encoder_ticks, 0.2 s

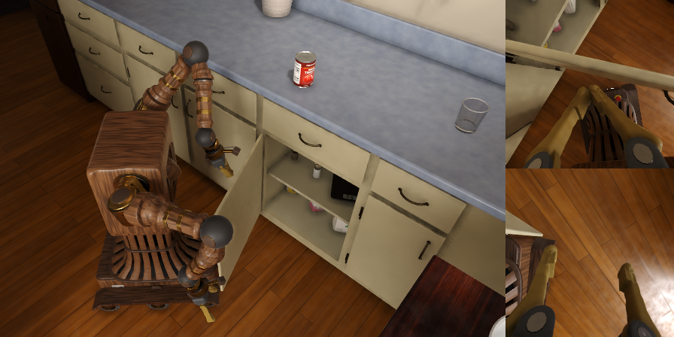R joints 108 27 -15 132 -20 45 -9, 269 -371 379, 31 -2 -95, -7 -100 0, 100. L joints 143 6 53 131 -84 -48 115, 347 43 643, 37 2 -93, 5 -100 0, 0. Torso joints 33. Camera 373 -1069 1787, 4 70 -71, 100 -5 1
3274,2355,1883,3547,1822,2563,1950,100,3681,2118,2651,3539,1096,1506,3352,0,33

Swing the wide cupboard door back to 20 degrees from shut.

3274,2355,1882,3547,1822,2562,1950,100,3641,2095,2630,3465,1094,1513,3310,0,33
